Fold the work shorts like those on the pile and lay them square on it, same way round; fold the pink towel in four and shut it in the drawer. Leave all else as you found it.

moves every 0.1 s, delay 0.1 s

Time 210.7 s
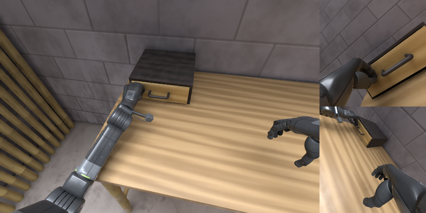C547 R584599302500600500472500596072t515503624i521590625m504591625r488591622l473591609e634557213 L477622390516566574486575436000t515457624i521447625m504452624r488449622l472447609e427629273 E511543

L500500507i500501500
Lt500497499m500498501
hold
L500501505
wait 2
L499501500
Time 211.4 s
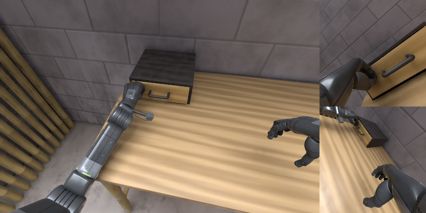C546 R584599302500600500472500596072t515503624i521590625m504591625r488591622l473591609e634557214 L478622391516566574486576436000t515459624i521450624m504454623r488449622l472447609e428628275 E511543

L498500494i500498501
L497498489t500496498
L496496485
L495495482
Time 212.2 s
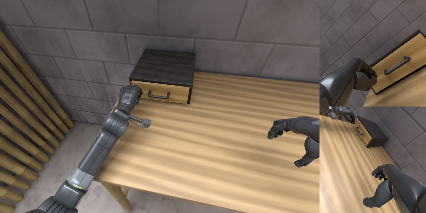C547 R584599302500600500472500596072t515503624i521590625m504591625r488591622l473591609e634557213 L475618379516567573486575435000t515457623i521446626m504451625r488449622l472447609e422630266 E511543

Lt500497500
hold
hold
Lt500497499
L498496497499500500500t500502501i500497501m500495502r499495502l499496501
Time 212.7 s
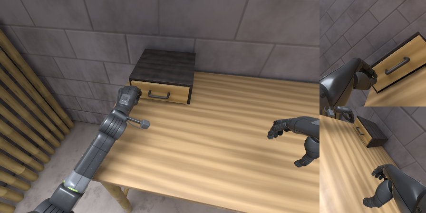C547 R584599302500600500472500596072t515503624i521590625m504591625r488591622l473591609e634557213 L474618378516567572486574434000t515456624i522446626m504450625r488449622l472447609e421630266 E511543

L494490490497500501500t499524504i501477504m499477505r498477505l494480503
L491484485494500501500t499548501i501463502m499458503r499455502l497463499e479492505
L489481483492500502500t500551497i499460498m500452498r500454498l501458493e476489509
L489479483490500502500t501534495i499469495r502469496l504471491e478487512
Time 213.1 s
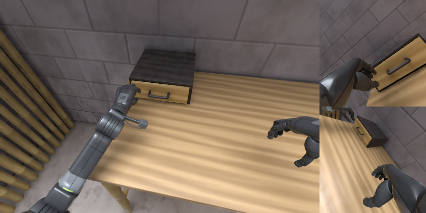C547 R584599302500600500472500596072t515503624i521590625m504591625r488591622l473591609e634557213 L472614373515571569485570431054t514488627i523418629m503419630r486416626l468419611e415627267 E511543

L488477483490500502500m501482496r501485496l503485493e481486514
L488477484490500502500l501494497e483485515
L488479484490500502500e485486515
L488480484490500502500e487486515
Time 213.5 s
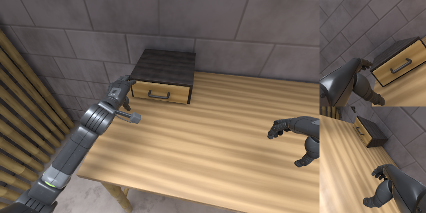C547 R584599302500600500472500596072t515503624i521590625m504591625r488591622l473591609e634557213 L468606366512580559483560422096t515512623i522395624m504394625r487394621l472399604e408622273 E511543

L488481484491500502500e488487514
L488482485492500502500e489487514
L489484486492500501500
L489484487492500501500
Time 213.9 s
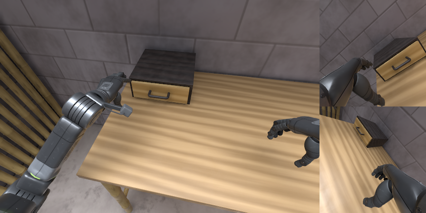C547 R584599302500600500472500596072t515503624i521590625m504591625r488591622l473591609e634557213 L463599360510587549481550415096t515512623i522394624m504393625r487393621l472397603e404617278 E511543

L489485488492500501500l500499499
L489486489493500502500
L490487490493500502500
L491488491494500501500
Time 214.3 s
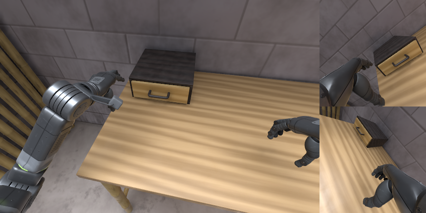C547 R584599302500600500472500596072t515503624i521590625m504591625r488591622l473591609e634557213 L459593354508591540481541411096t515512623i522394624m504393625r487393621l472399604e401612283 E511543

L492490493495500501500
L494493494496500501500
hold
hold
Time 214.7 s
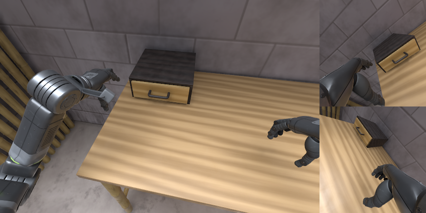C547 R584599302500600500472500596072t515503624i521590625m504591625r488591622l473591609e634557213 L456590351507594534480534408096t515512623i522394624m504393625r487393621l473399604e400609286 E511543

hold
hold
hold
hold
hold
hold
hold
hold
hold
L500499500
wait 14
E492498
E470492
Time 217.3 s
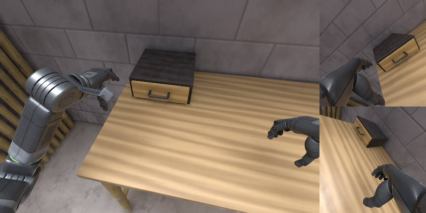C547 R584599302500600500472500596072t515503624i521590625m504591625r488591622l473591609e634557214 L455589351507594533481534408096t515512623i522394624m504393625r487393621l472398604e400609285 E511543

E438484
E405476
E375469
E356464
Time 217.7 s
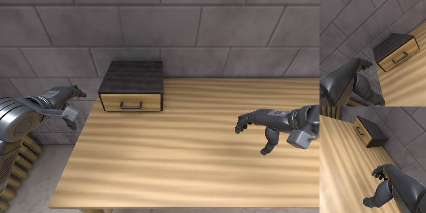C542 R556601325500600500442500582072t515503624i521590625m504591625r488591622l473591609e632558257 L418591330495594534511534407096t515512623i522394624m504393625r487393621l472398603e387611250 E492538

E348462
E351463
E367467
E394474
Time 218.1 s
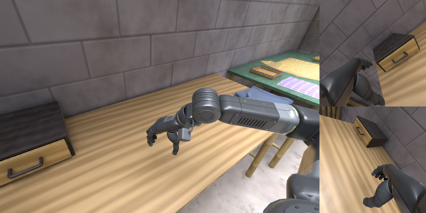C532 R489605340500600500406500533072t515503624i521590625m504591625r488591622l473591609e590562329 L374595264477594525563534430096t515512623i522394624m504393625r487393621l472398603e395614181 E457529

E429482
hold
hold
hold
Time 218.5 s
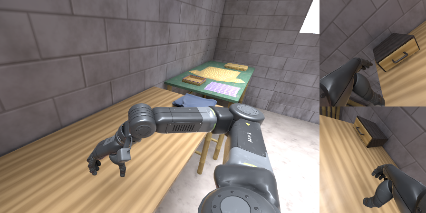C528 R463606334500600500400500509072t515503624i521590625m504591625r488591622l473591609e564564348 L369597233471594519578534448096t515512623i522394624m504393625r487393621l472397603e409616157 E443526

hold
hold
hold
hold
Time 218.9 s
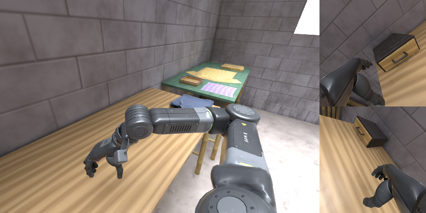C528 R462606334500600500400500509072t515503624i521590625m504591625r488591622l473591609e563564348 L369597233471594518578534448096t515512623i522394624m504393625r487393621l472397603e410616157 E443526

hold
hold
hold
hold
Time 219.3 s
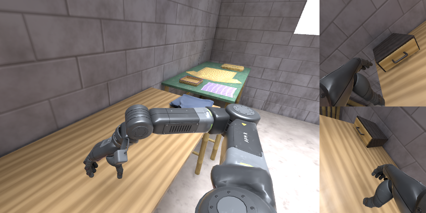C528 R462606334500600500400500509072t515503624i521590625m504591625r488591622l473591609e563564348 L369597233471594518578534448096t515512623i522394624m504393625r487393621l472397603e410616157 E443526

hold
hold
hold
hold
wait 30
done
